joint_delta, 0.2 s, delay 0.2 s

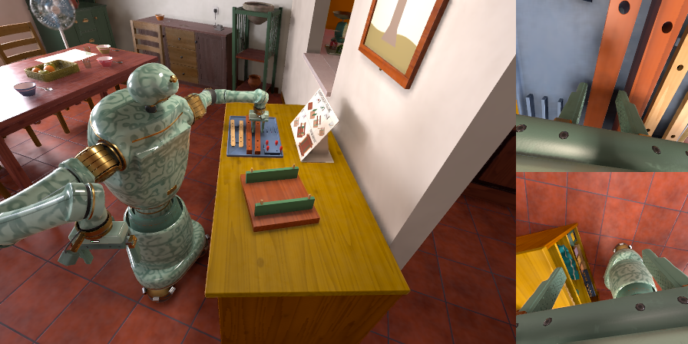R joints 154 88 -111 120 -133 146 -145, 387 -425 230, 0 0 -100, -86 -51 0, 110. L joints 136 121 -112 105 118 -121 -35, 272 622 45, -1 0 -100, -89 -46 1, 42. Torso joints 185. Base. Camera 855 -600 851, -32 70 -64, 88 46 6

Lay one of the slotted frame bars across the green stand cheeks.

R499500499500501497502500 L530511453494456530477500
